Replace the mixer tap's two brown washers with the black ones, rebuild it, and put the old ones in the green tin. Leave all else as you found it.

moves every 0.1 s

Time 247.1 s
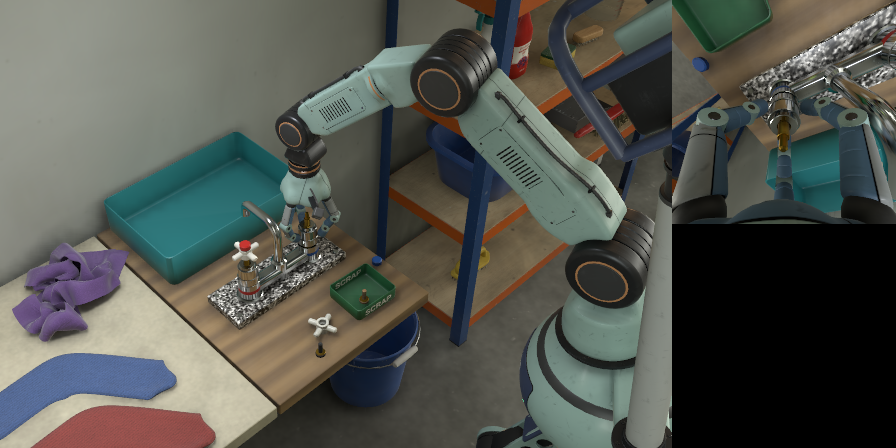C543 R491785555500600500401500513042t500471646i525515646m475515647e548671514

R500500500500444500500
R500500500500444500500
R500500500500444500500t500499500
R500500500500444500500
R500500500500444500500
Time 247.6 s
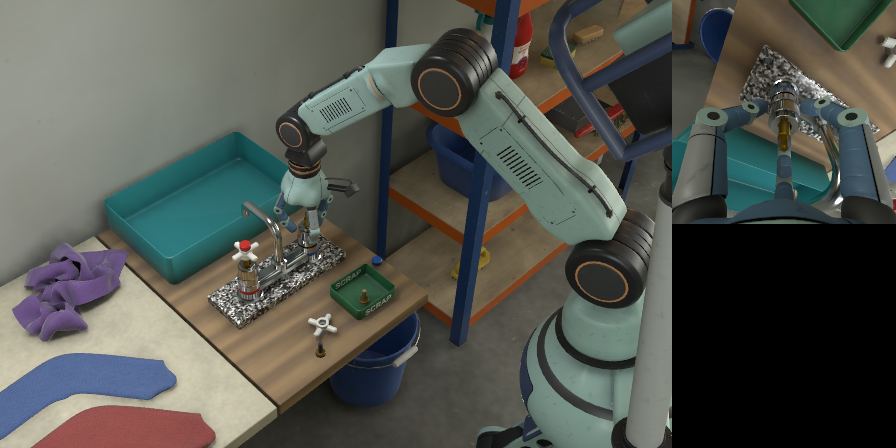C543 R491785555500600501439501421043t500470646i525515646m475515647e548670514

R500500500500444500500
R500500500500445500500
R500500500500452500500
R500500500499463500500
R500500500499480500500
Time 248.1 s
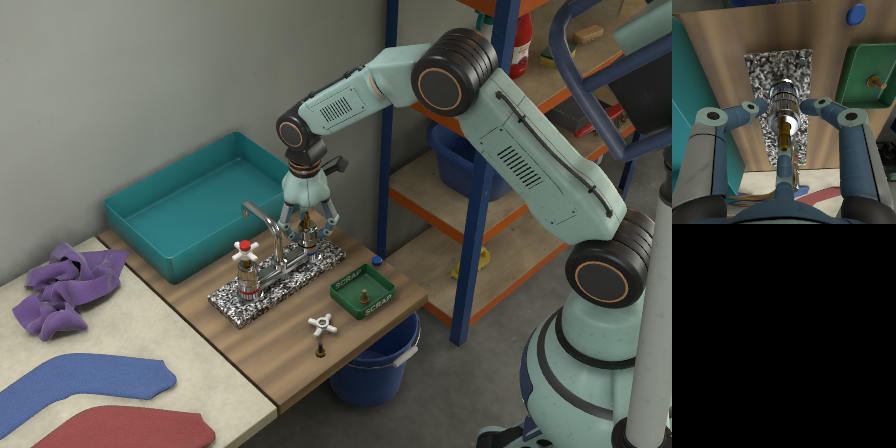C543 R491785555500600500519500402043t500470646i525515646m475515647e548670514

R500500500500493500500
hold
hold
Rt500504500i497498500m504497500
hold
Rt500504500m504497500
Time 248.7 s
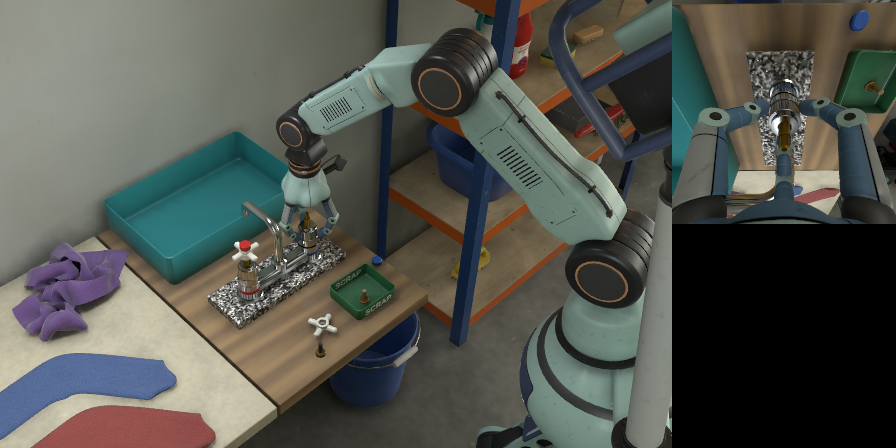C543 R491785555500600500521500402037t500473646i523514646m477513647e548670514

Rt500504500i497498500m504497500
Rt500504500m504498500
Rt500504501i501500501m500500499
Rt500503499i495497498m506497497
Rt500511495i484491493m517490492
Rt500518490i475486486m526485485
Rt500520490i474486485m527484484
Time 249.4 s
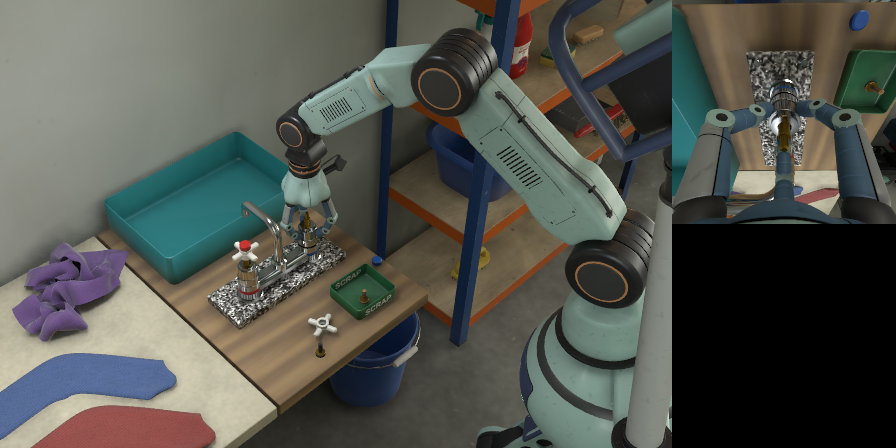C543 R491785555500600500521500402029t500478646i521511646m481511646e548670514

R500500500500508500500
R500500500500522500500
R500500500500536500500
R500500500500548500500
R500500500501555500500
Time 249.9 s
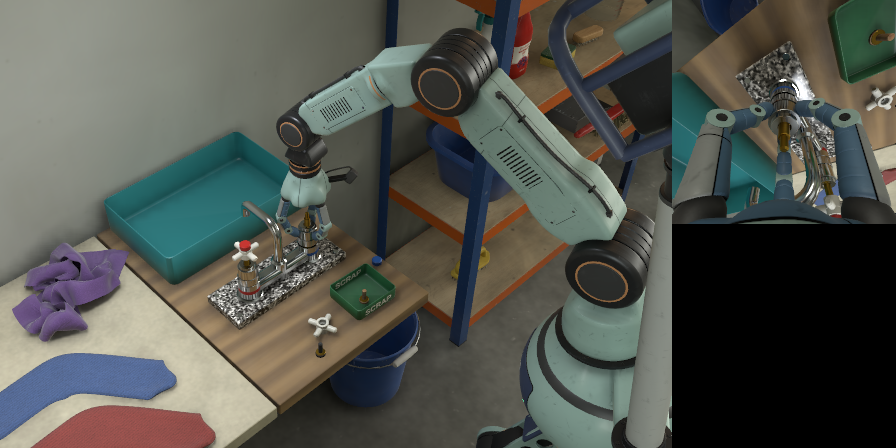C543 R491785555500600500472500404029t500478646i521511646m481511646e548670514

R500500499501558500500
R500500499500558500500
R500500500500558500500i474489485m525484484
R500500500500558499500
R500500500500558500500
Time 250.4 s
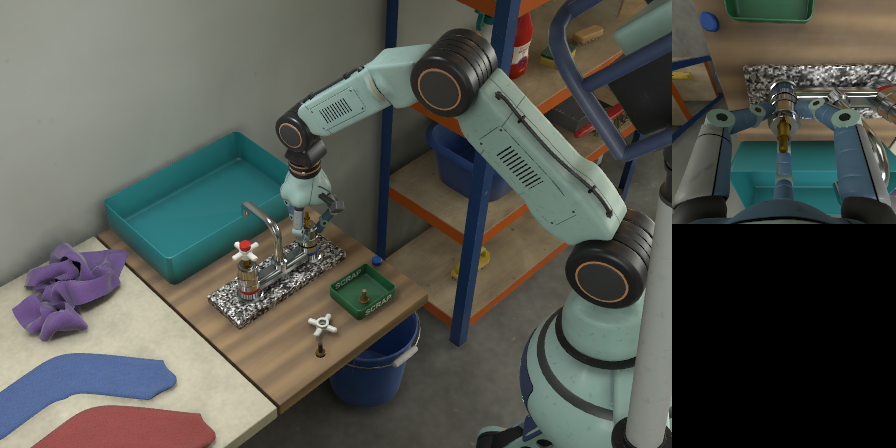C543 R491785555501600500401501490029t500478646i520511645m481511646e548670514

R499500500500557500500
R500500500500558500500
R500500500500558500500
R500500501500558500500
R500500501500558500500
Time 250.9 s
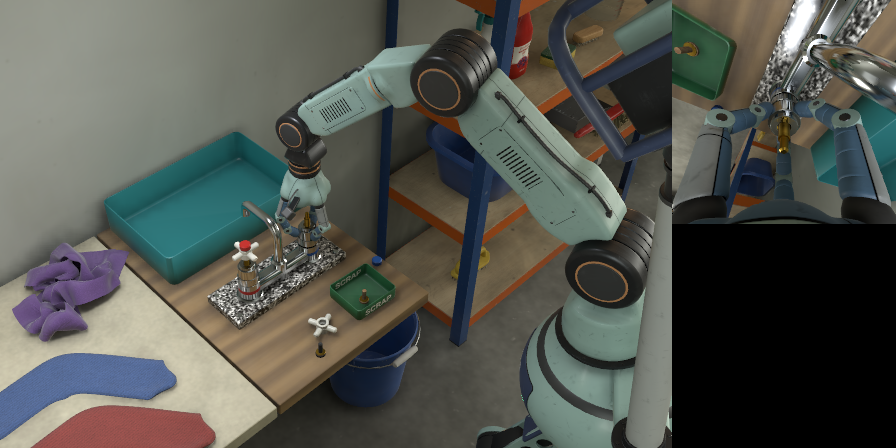C543 R491785555500600500444500583029t500478646i520511645m481511646e548670514

R500500500500558500500
R500500500500557500500i474490486
R500500501500557500500
R500500501500558500500
R500500500500558500500
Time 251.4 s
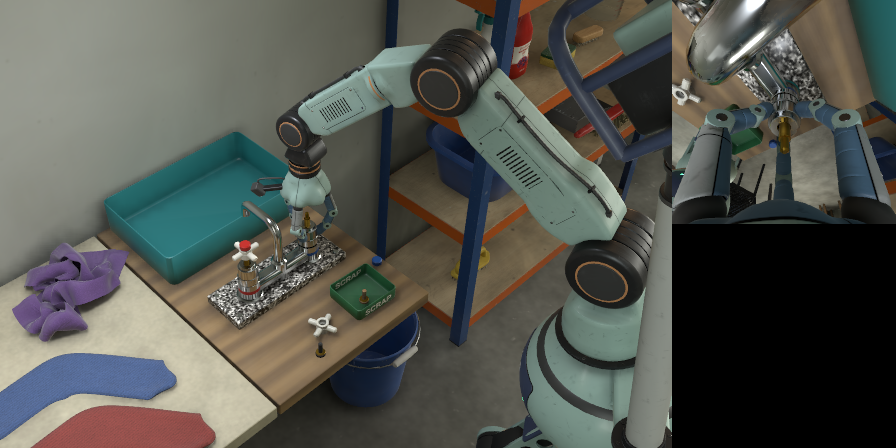C543 R491785555500600499546501589029t500478646i520511645m480511646e548671514

R500500500500558500500
R501500500500557499500
R501500500500553499500
R501500500500545500500
R501500500500530500500
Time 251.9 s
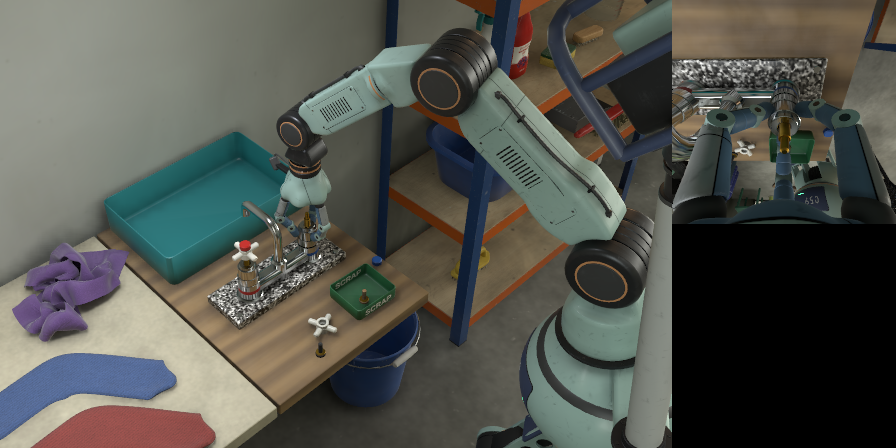C543 R491785555499600499599501516029t500478646i520511645m480511646e548670514

R500500500500514500500
hold
hold
R501500500500498500500t500515493i480492490m520488489
R501500500500497500500t500505498i493497497m507496497
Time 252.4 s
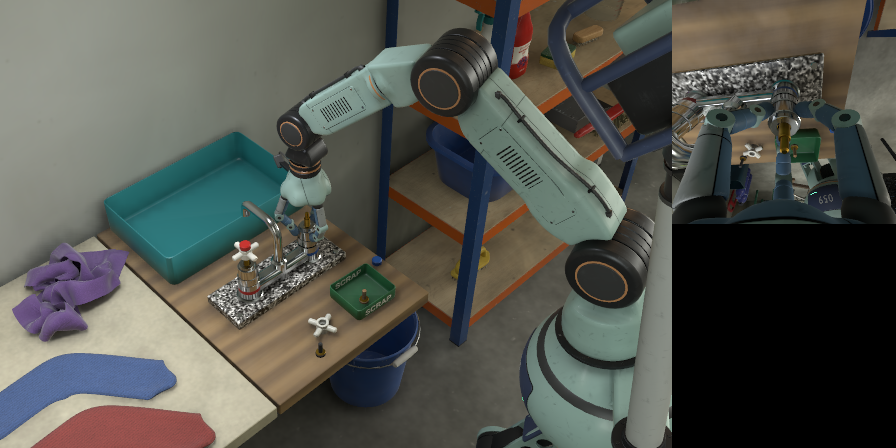C543 R491785555499600499599501511029t500478646i520512645m480510646e548670514

R501500500500495500500t500499500i501500500m499501500
R500500500500490500500t500497500i503501500m498502500
R500500499500479500500t500496500i504502500m497503500
R500500499500467500500
R500500500500455500500i501501500
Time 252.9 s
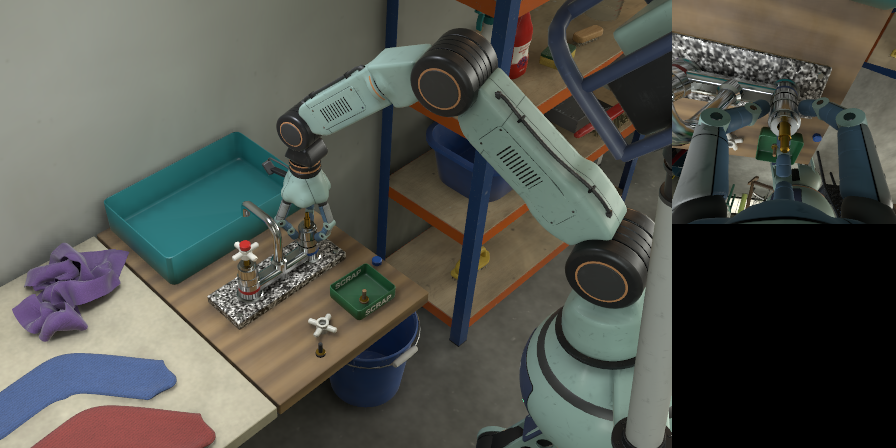C543 R491785555500600499591501541038t500473646i524514646m476513646e548670514

R500500501500448500500t500499500i501500500m498501500
R500500500500445500500t500498500i501501501m499501500
R500500500500444500500
R500500500499444500500
R500500500499443500500i501500500
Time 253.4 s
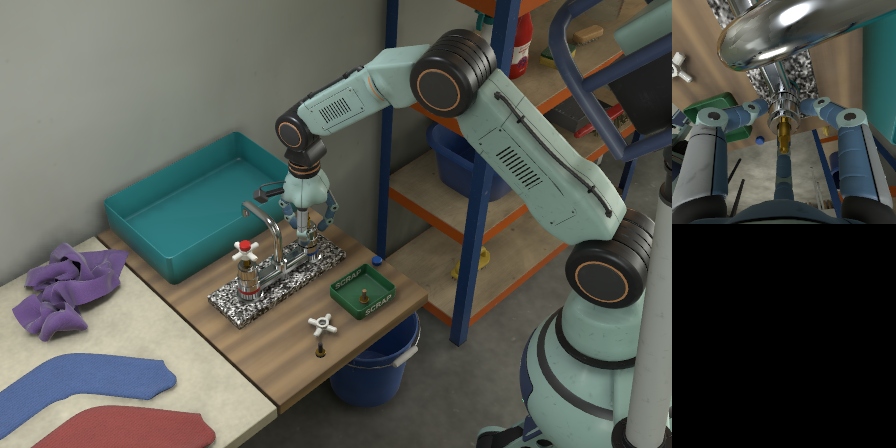C543 R491785555501600499504501600042t500471646i525515647m475514646e548671514

R500500500500444501500
R500500500500443501500
R500499500500443500500
R500500500500443500500
R500500500500444500500
